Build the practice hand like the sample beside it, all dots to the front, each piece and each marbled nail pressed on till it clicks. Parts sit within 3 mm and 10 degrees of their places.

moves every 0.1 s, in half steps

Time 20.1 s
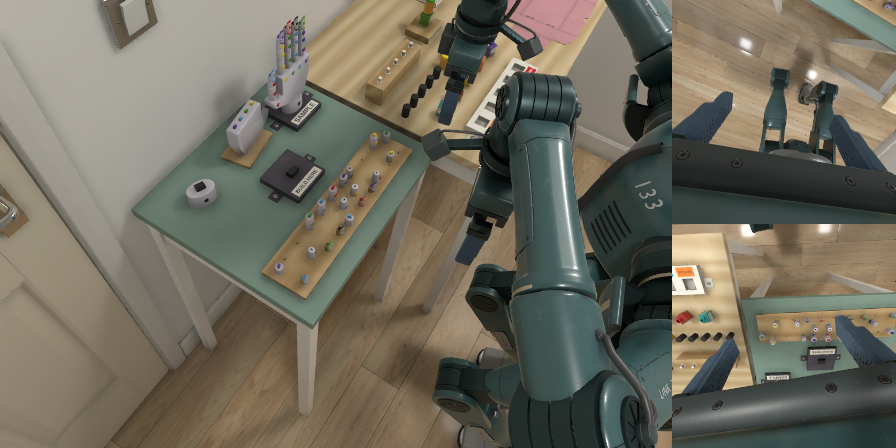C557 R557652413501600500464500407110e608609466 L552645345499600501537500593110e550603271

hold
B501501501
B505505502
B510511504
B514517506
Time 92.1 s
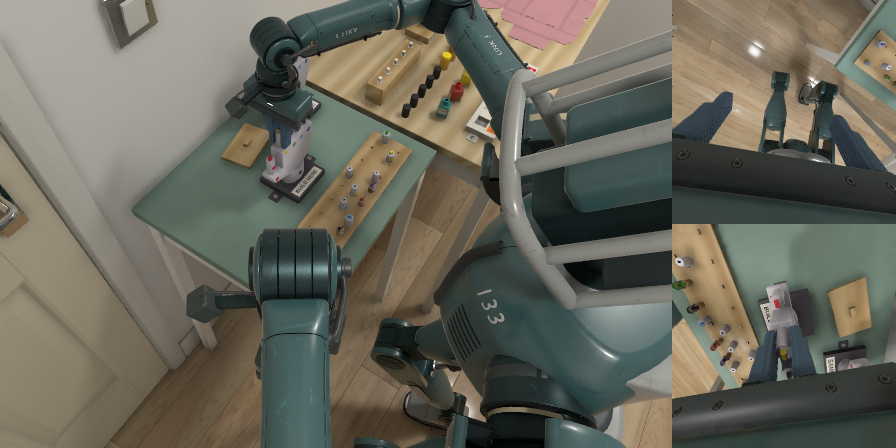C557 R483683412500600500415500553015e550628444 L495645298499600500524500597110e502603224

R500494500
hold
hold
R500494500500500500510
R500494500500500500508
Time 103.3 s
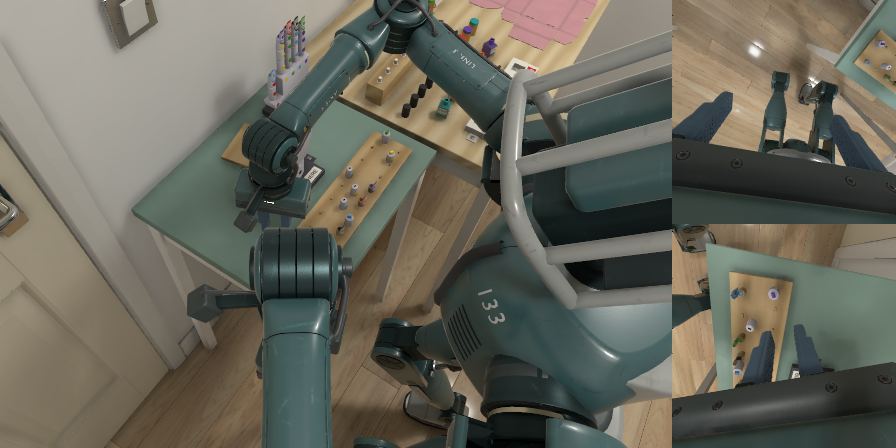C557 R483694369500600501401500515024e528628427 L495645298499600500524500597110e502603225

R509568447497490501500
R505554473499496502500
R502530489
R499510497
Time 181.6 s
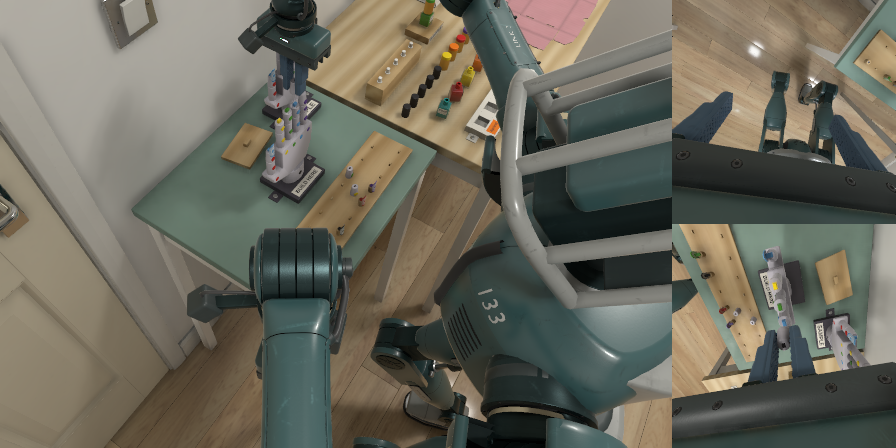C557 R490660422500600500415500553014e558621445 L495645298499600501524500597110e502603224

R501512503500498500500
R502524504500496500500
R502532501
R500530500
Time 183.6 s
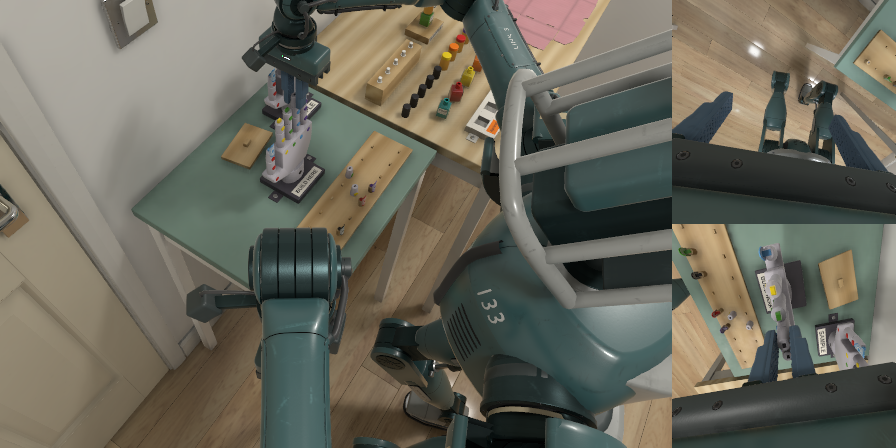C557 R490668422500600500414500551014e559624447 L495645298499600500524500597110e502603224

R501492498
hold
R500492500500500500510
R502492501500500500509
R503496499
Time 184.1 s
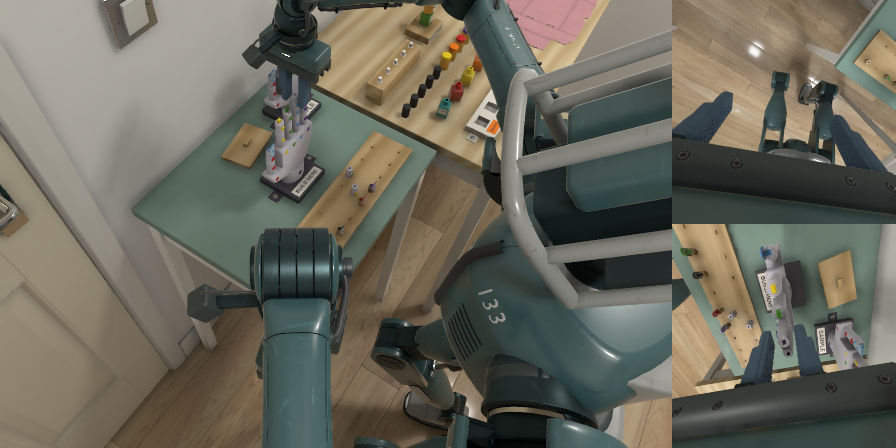C557 R490667422499600500414500551024e560624447 L495645298499600501524500597110e502603224

hold
R500500500
R500486500
R500468500
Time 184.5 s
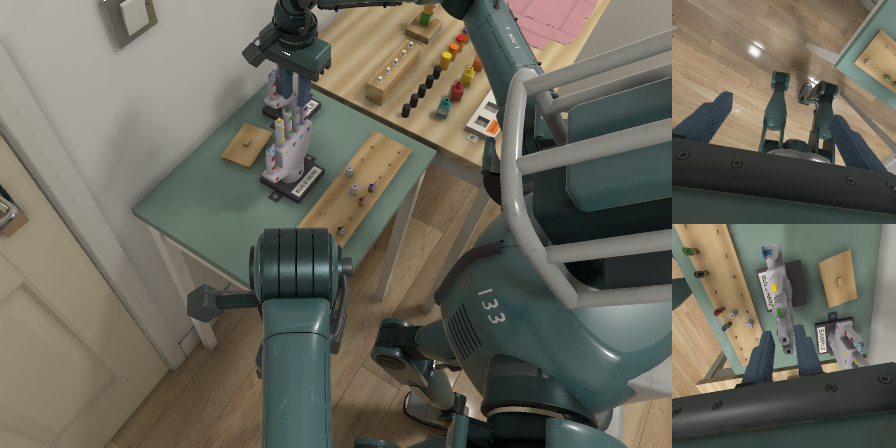C557 R490665422500600500414500551023e559623446 L495645298499600500524500597110e502603224

R510452499
R524446498500498500500
R549472497
R569508497500498500500
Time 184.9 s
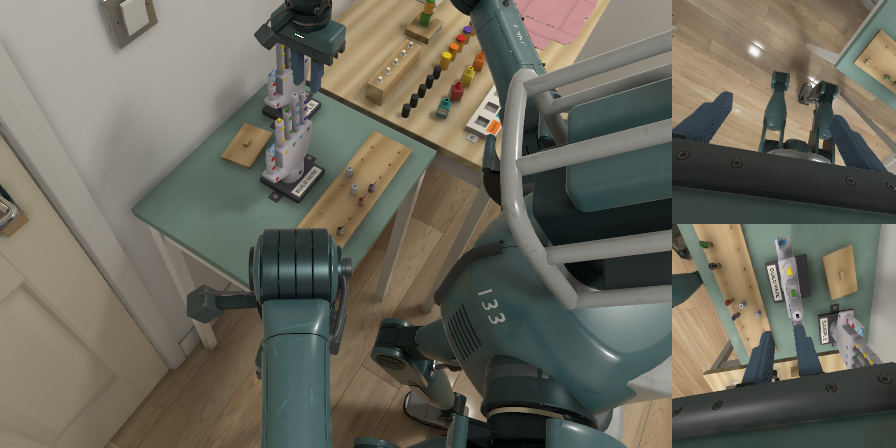C557 R497658422500600500414500550023e563622447 L495645298499600501524500597110e502603224

R580544499500496500500
R578568498500494500500
R568588496
R553600497499496497500
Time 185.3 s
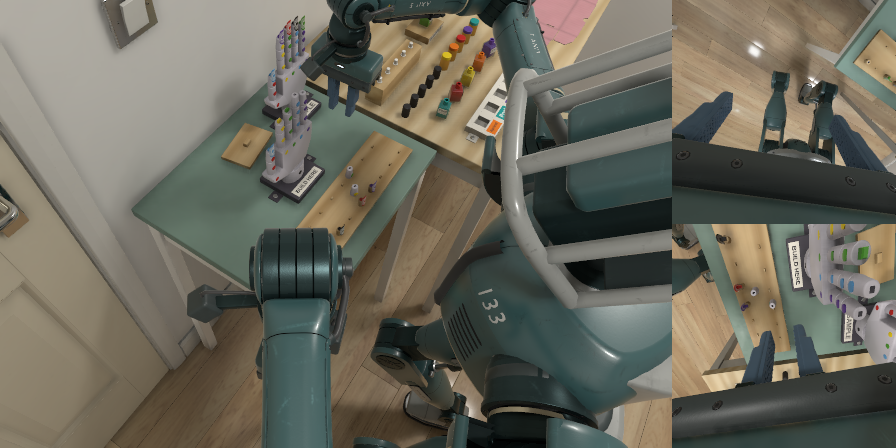C557 R512673421499600500412499548023e577631452 L495645298499600501524500597110e502603224

R539606498499496497500
R528610500500496500500
R519610500500496500500e521522501
R512606500
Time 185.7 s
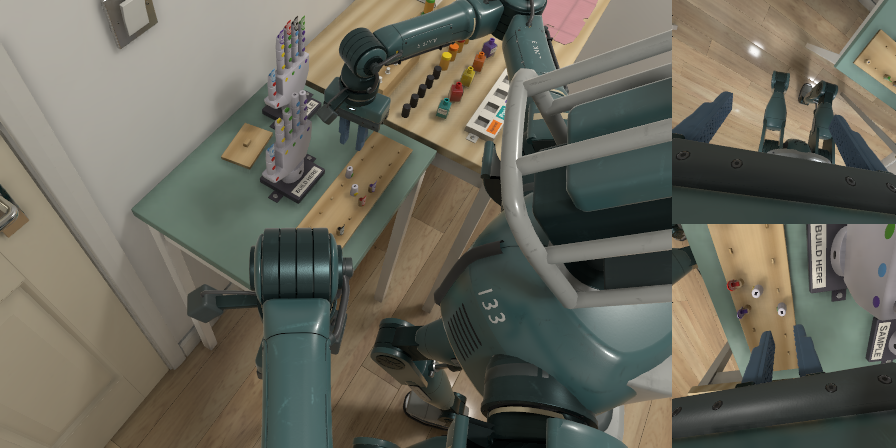C557 R517696421500600500411500545023e584638453 L495645298499600501524500597110e502603224

R504584500500498500500
R504562500
R502530501
R500510500
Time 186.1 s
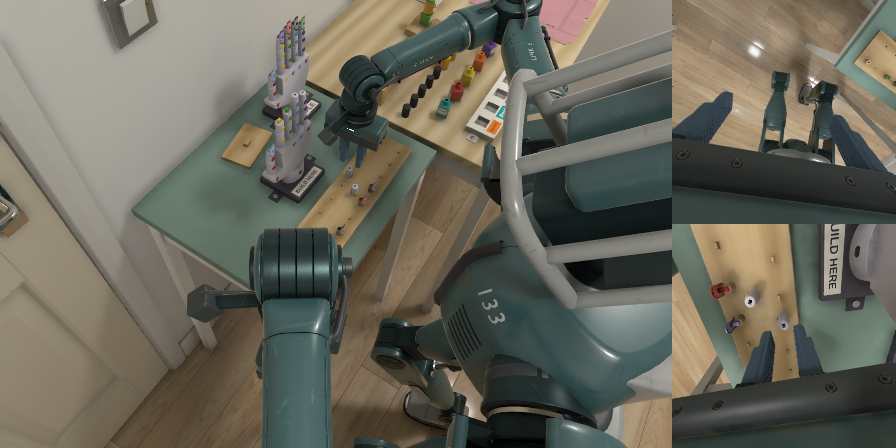C557 R518706421500600500411500545023e584640453 L495645298499600501524500597110e502603224

hold
hold
R498518499500494500500
R498536496500490500500
R499542497
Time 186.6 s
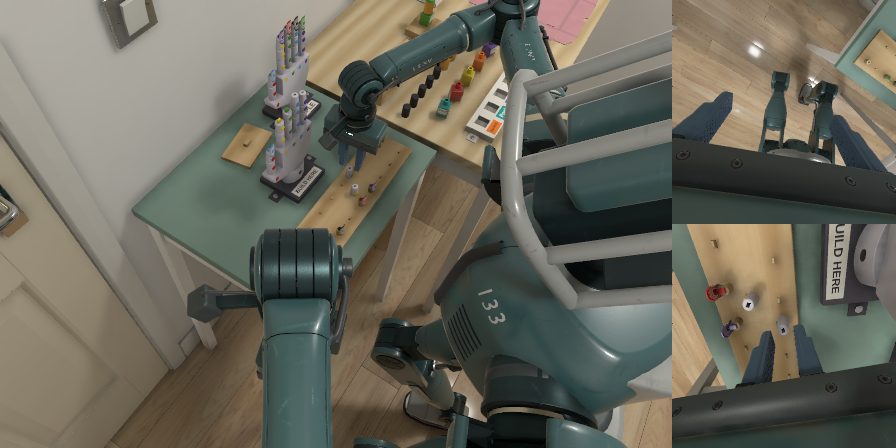C557 R517710421500600500409500542023e583641453 L495645298499600501524500597110e502603224

R501536498
R500524500
R500514500
R500506500
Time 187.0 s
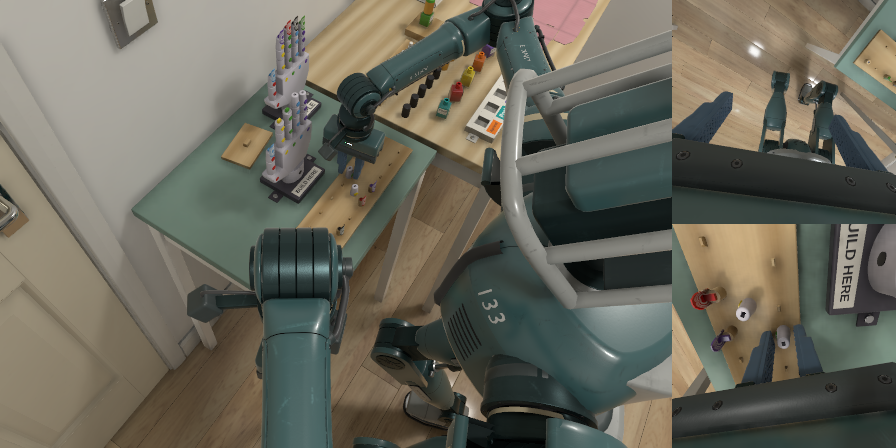C557 R517715420500600500409500541023e582641453 L495645298499600500524500597110e502603224

hold
hold
R500500500500500500477
hold
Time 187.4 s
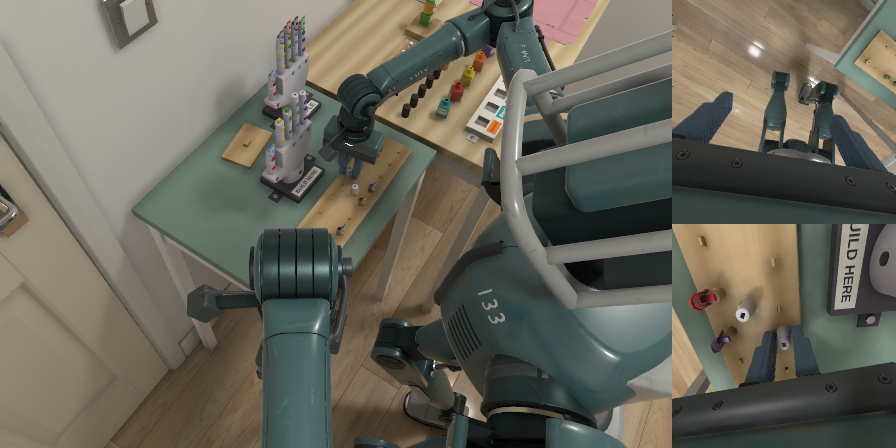C557 R517716420500600500409500541016e582642453 L495645298499600500524500597110e502603224

hold
hold
R500492500
R500478500
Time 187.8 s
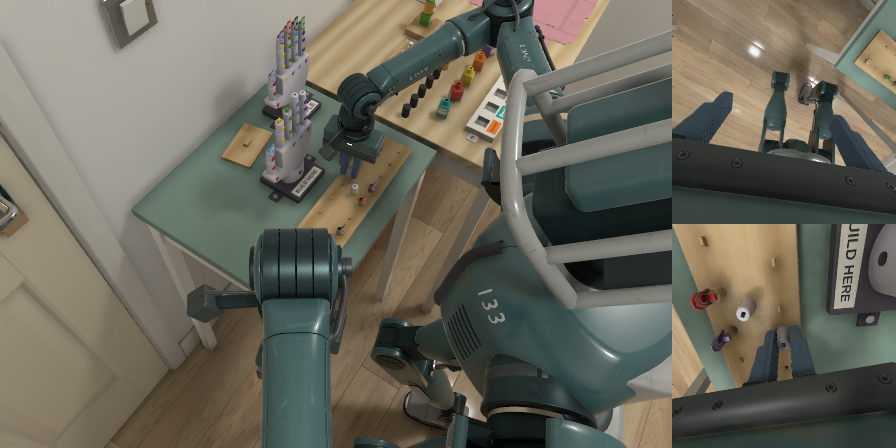C557 R517715420500600500409500541014e582642453 L495645298499600500524500597110e502603224

R500454500
R497428501500502500500
R494408499500504500500
R489396498500504500500
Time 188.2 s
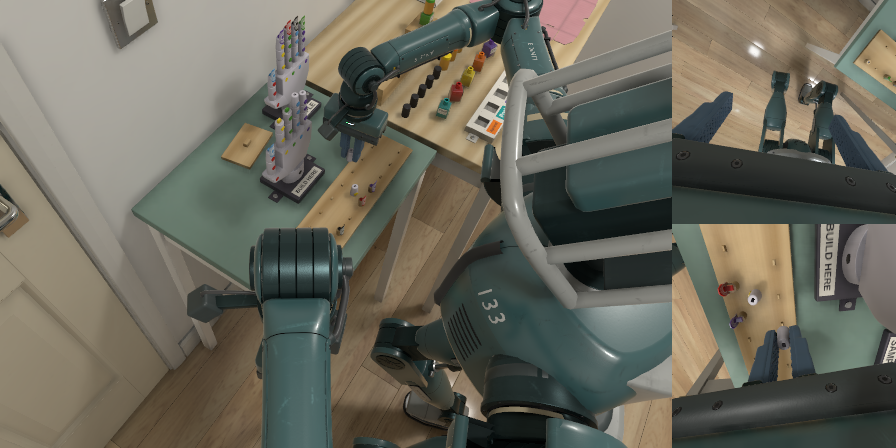C557 R517699420500600500409500542014e584640453 L495645298499600500524500597110e502603224

R485390498500506500500e488468497
R479390497500508500500
R470390496500508500500
R461394495500508500500
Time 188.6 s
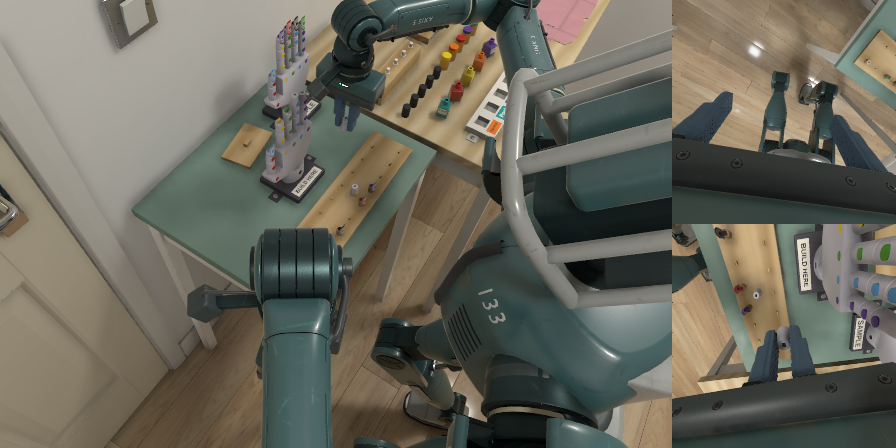C557 R512676420500600500412500547014e580633452 L495645298499600500524500597110e502603224

R449402495500508500500
R437412493500506500500e433446479
R423422492500506500500
R416432489500506500500
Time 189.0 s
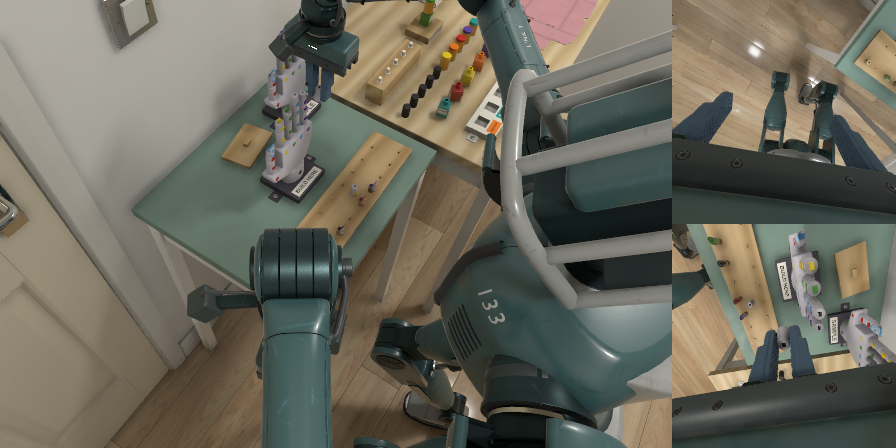C557 R498658418500600500414500551014e567623448 L495645298499600500524500597110e502603224

R422452491500504500500
R436478494
R458506496
R480530498
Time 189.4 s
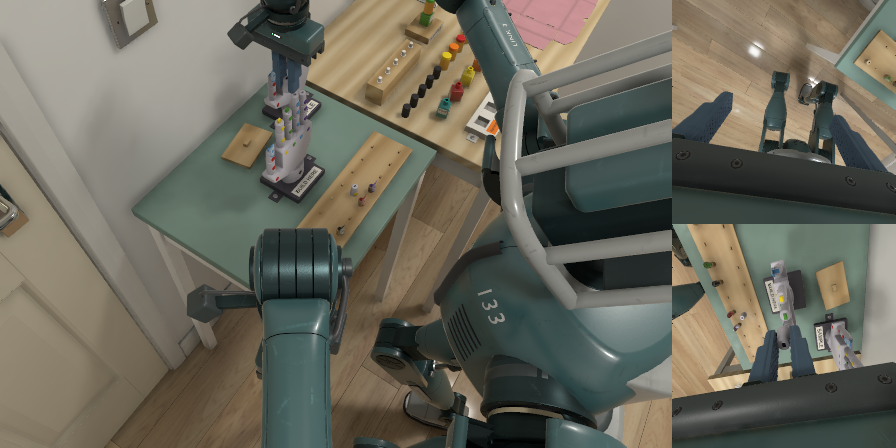C557 R486655417500600500415500552014e554618443 L495645298499600500524500597110e502603224

R496534500
R502518501500502500500
R500504500
R500500500
hold
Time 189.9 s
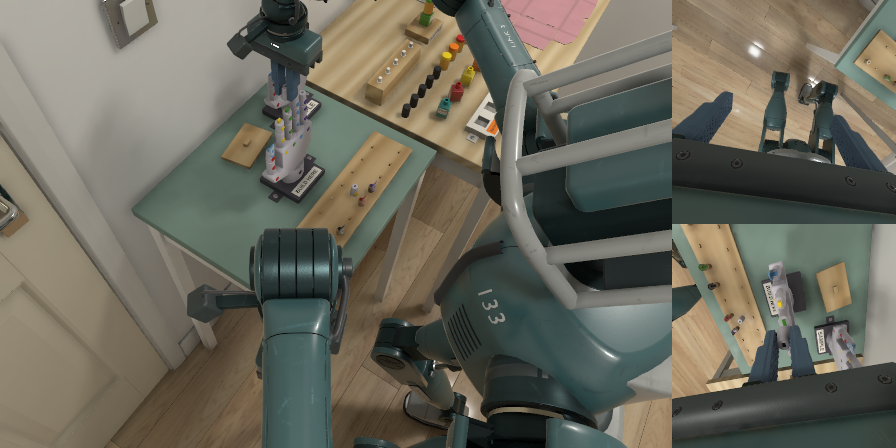C557 R486658417500600500415500553014e554619443 L495645298499600501524500597110e502603224

R501506503500498500500
R501518503500496500500
R501528503
R502530501500498500500
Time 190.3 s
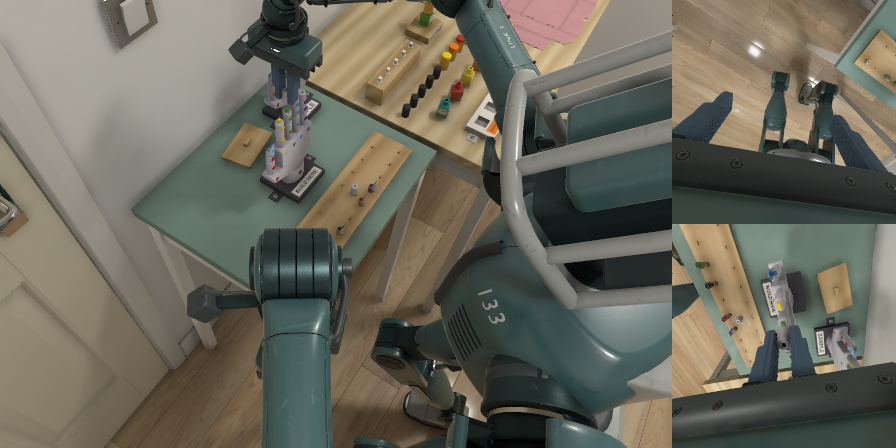C557 R486661417500600500414500551014e555621444 L495645298499600501524500597110e502603224

R500526500
R500518500
R500514500
R500512500e504496500
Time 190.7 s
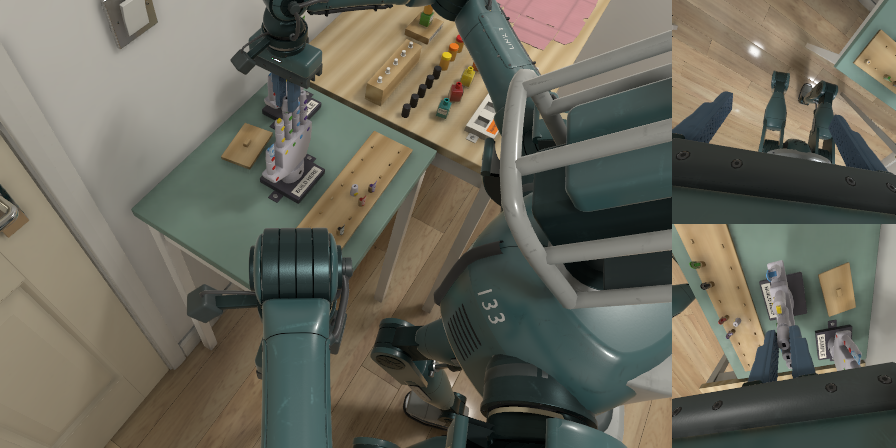C557 R486666417500600500414500551014e555623444 L495645298499600501524500597110e502603224

R500514500
R500516500
R500524500
R502532501
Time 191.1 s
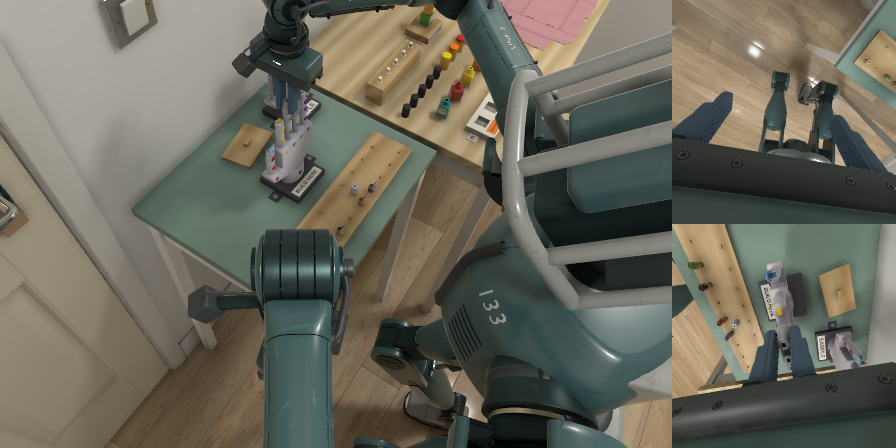C557 R486667417499600500414499551014e555622444 L495645298499600501524500597110e502603224

R502534501
hold
R501528503
R501518503
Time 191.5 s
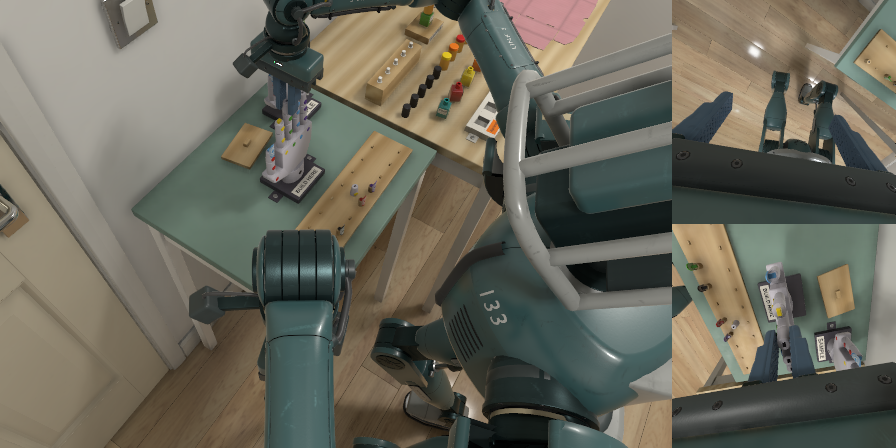C557 R486667417498600500414498551014e556622445 L495645298499600501524500597110e502603224

R502506501
R502498501
R502494501
R500492500
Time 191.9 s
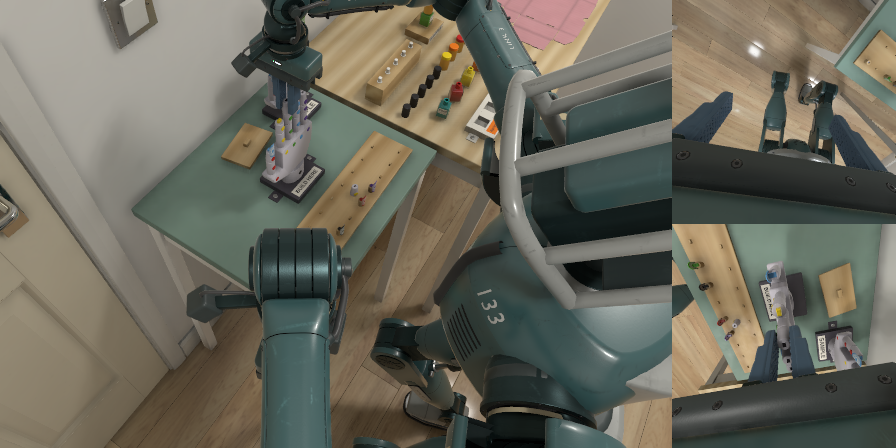C557 R486667417500600500414500551014e555622444 L495645298499600500524500597110e502603224

hold
hold
R501492498500500500510
R501492498500500500509
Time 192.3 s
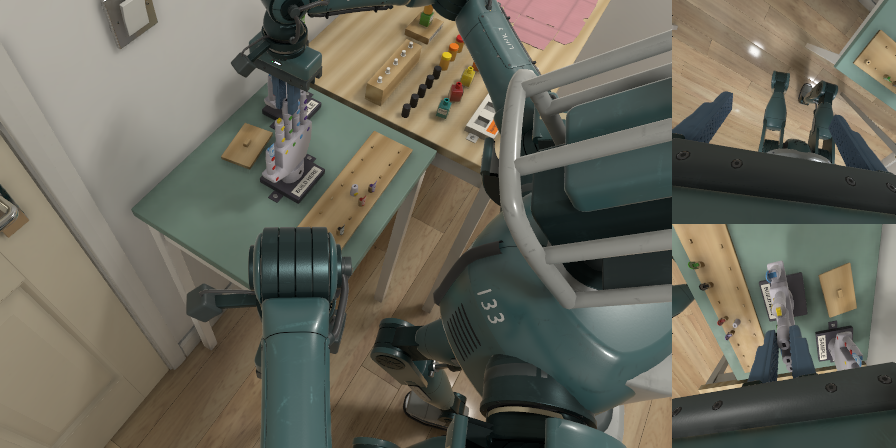C557 R486666417500600500414500551019e555622444 L495645298499600500524500597110e502603224

R502496501
hold
R500494500
R500476500500502500500
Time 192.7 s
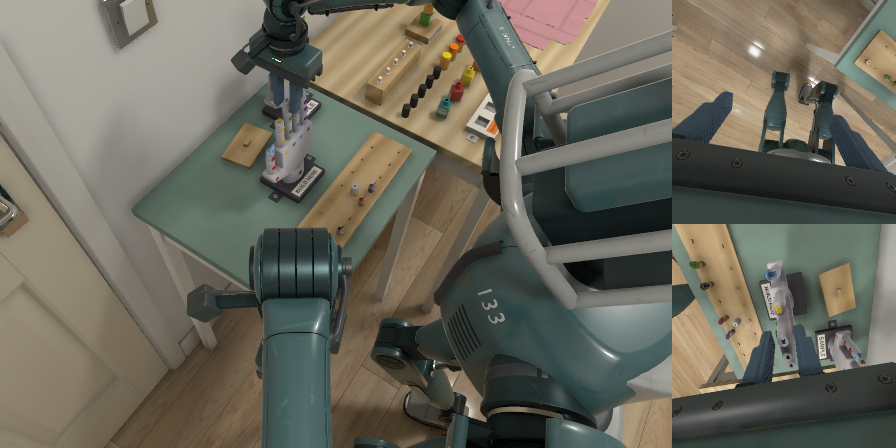C557 R486665418500600500414500551023e555622444 L495645298499600500524500597110e502603224

R508458498500504500500
R522446494500508500500
R547462488500514500500
R572494480500520500500
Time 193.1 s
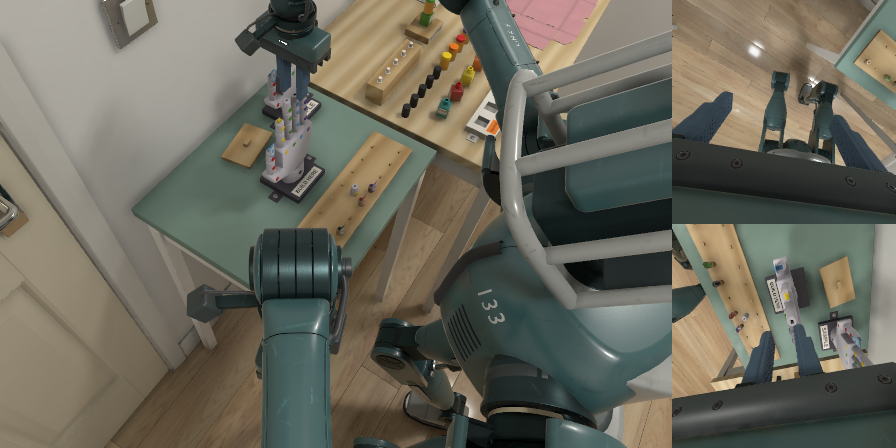C557 R491656416500600500417500556023e558619445 L495645298499600501524500597110e502603224

R588532478500524500497
R592556478500530500500e572530527
R584578480498534499500e568534522
R571592482498534499500
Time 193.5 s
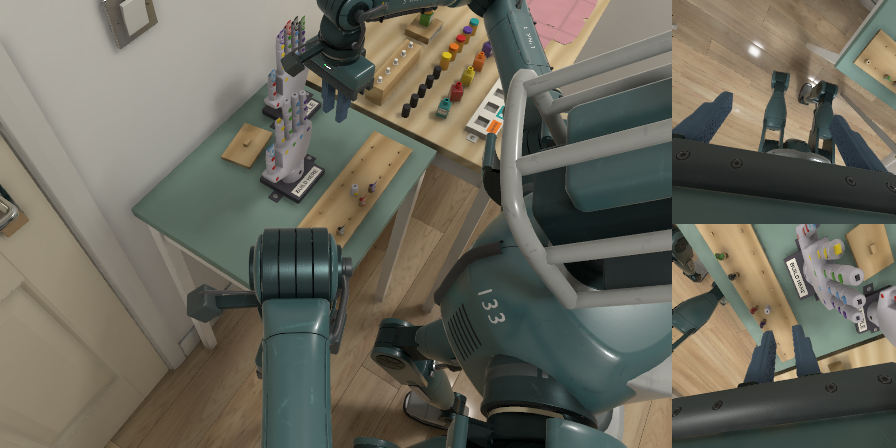C557 R509666412499600500430499572020e572625450 L495645298499600501524500597110e502603224

R555604486498532499500
R541610490500528500500
R530612492500522500500
R521614496500516500500
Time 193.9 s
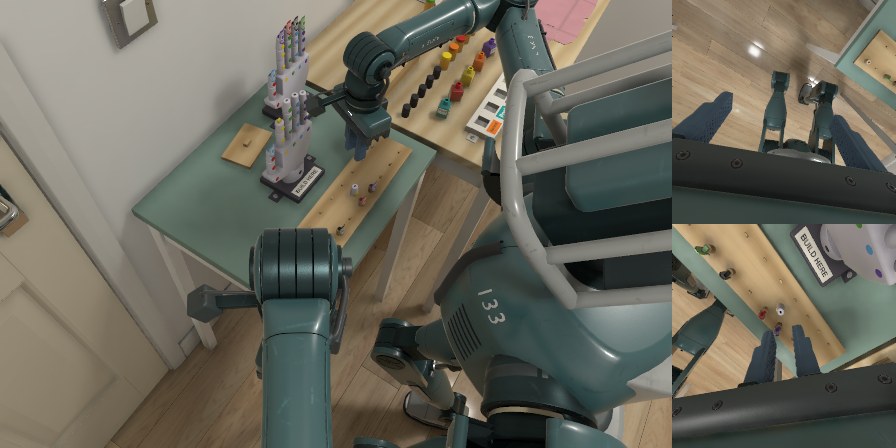C557 R518689409499600500446500584020e580634452 L495645298499600501524500597110e502603224

R513602498500512500500
R505578499
R501548498500502500500
R500522500
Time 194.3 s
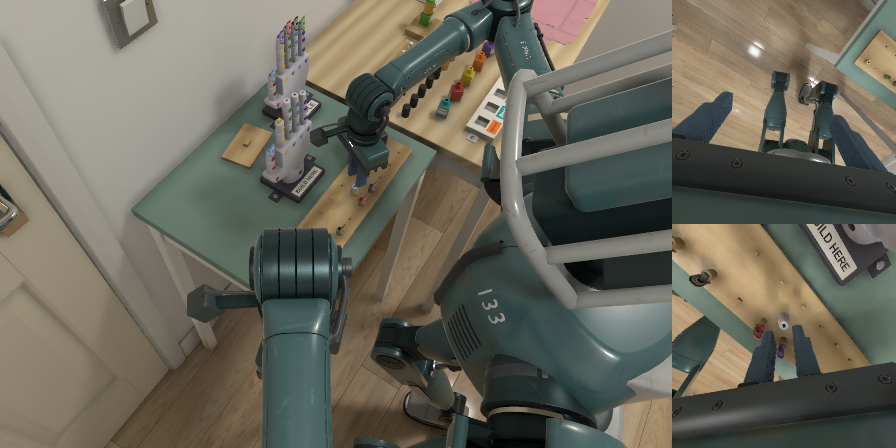C557 R520706409500600500451500587020e579639453 L495645298499600501524500597110e502603224

hold
hold
hold
hold
R499518502e494496499
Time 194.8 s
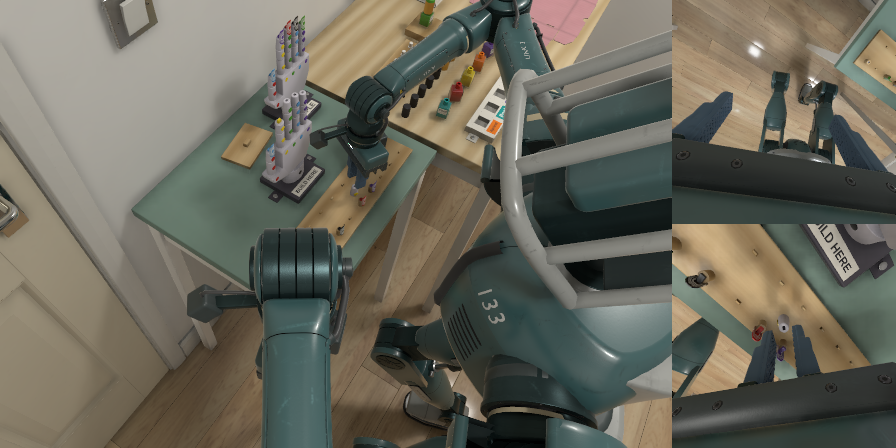C557 R520706409500600500451500587020e579639453 L495645298499600501524500597110e502603224

R499536502500498500500
R499542502
R500536500
R500524500
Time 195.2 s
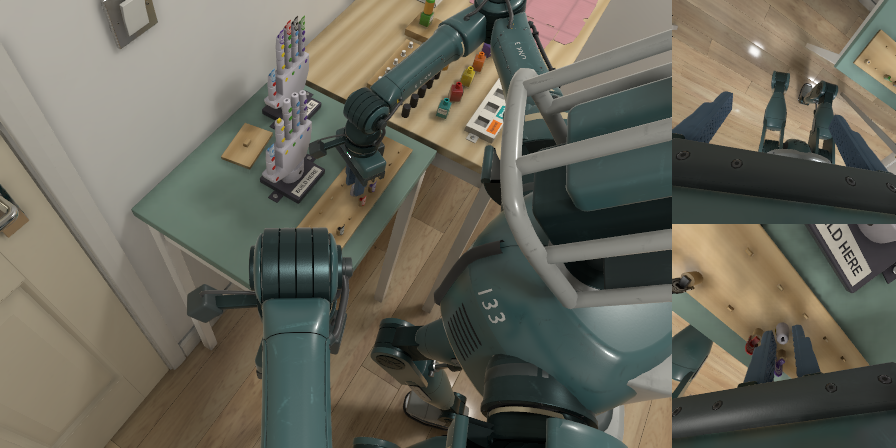C557 R520714409500600500451500587020e578640453 L495645298499600500524500597110e502603224

R500514500
R500506500
hold
hold
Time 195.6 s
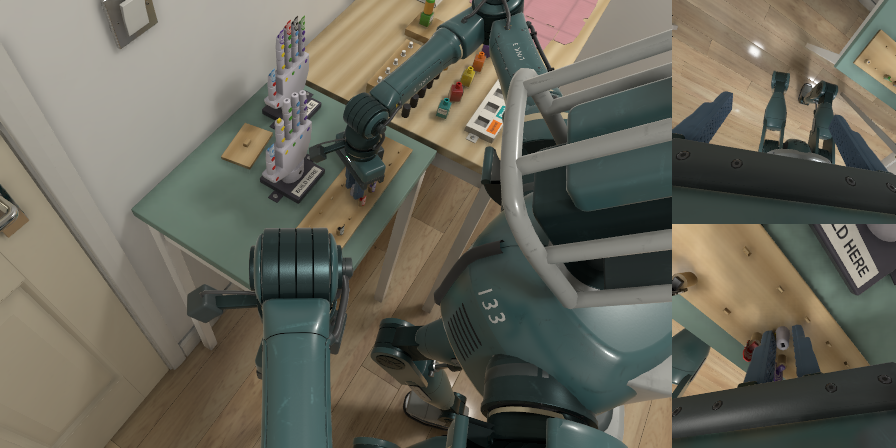C557 R520716409500600500451500587020e577640453 L495645298499600500524500597110e502603224

R500500500500500500480
hold
hold
hold
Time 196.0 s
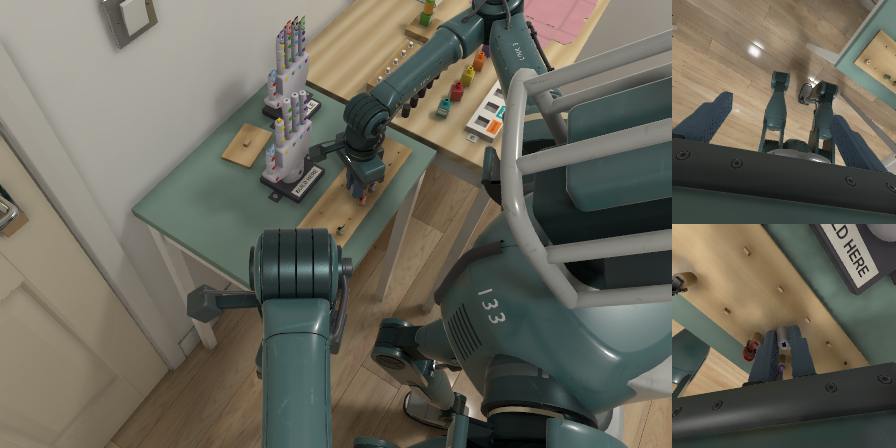C557 R520716409500600500451500587014e577640453 L495645298499600501524500597110e502603224

R500492500
R500476500
R500452500500496500500
R497428501500494500500
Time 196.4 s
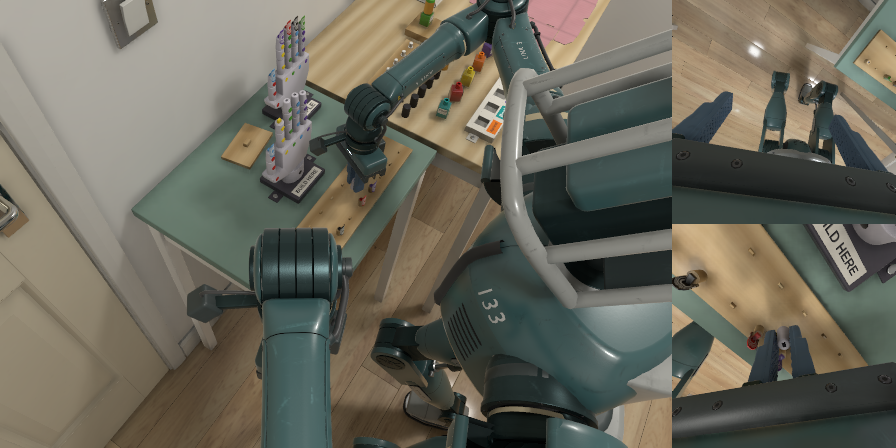C557 R520709409500600500449500586014e579639453 L495645298499600500524500597110e502603224

R493406500500490500500
R488392500501486498500
R481388500499480497500e490462497
R473388502498476499500
